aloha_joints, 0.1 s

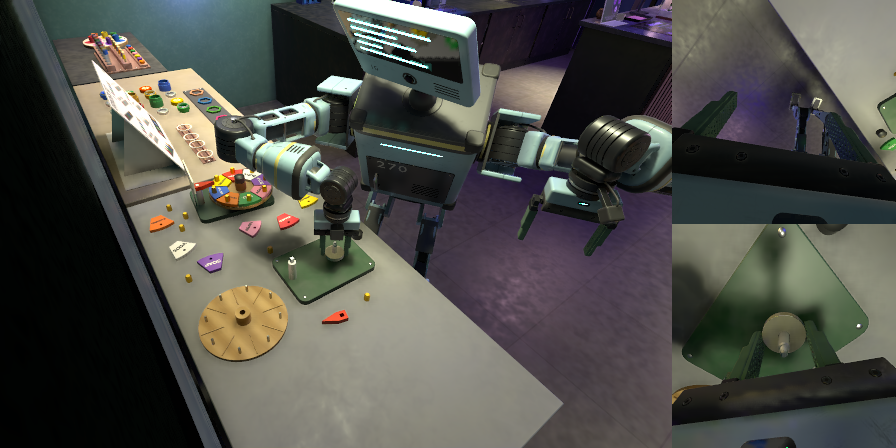R joints 127 36 -95 120 -88 87 -117, 426 -124 44, -1 -1 -100, -36 93 0, 50. L joints 151 59 -88 104 -69 112 -131, 457 328 265, 0 0 -100, 0 -100 0, 110. Torso joints 324. Base. Camera 1098 77 740, -73 -22 -65, -32 94 5
[2.635, 1.031, -1.538, 1.806, -1.198, 1.946, -2.289, 1.00, 2.208, 0.629, -1.659, 2.093, -1.542, 1.510, -2.048, 0.46, 0.324, 0.000, 0.000, 0.000]

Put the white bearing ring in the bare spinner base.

[2.636, 1.031, -1.538, 1.806, -1.197, 1.947, -2.289, 1.00, 2.195, 0.629, -1.678, 2.093, -1.565, 1.491, -2.045, 0.35, 0.323, 0.000, 0.000, 0.000]
